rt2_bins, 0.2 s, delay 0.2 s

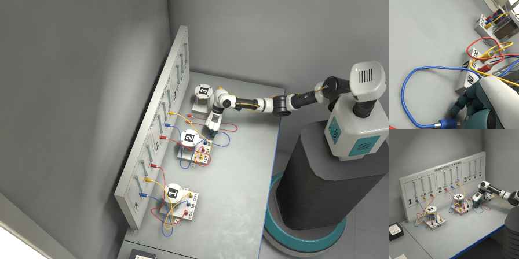R 547 -296 15, 9 -4 -100, 44 90 0, 15, tips 15 26 124, 15 69 125, 7 44 66, -10 42 58, -22 40 53. Base. Camera 784 758 1762, -6 -53 -85, -99 14 -1

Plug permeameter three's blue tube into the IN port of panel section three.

0 127 128 139 128 128 128 213 128 128 128 128 127 127 127 128 129 128 128 129 128 128 129 128 128 128
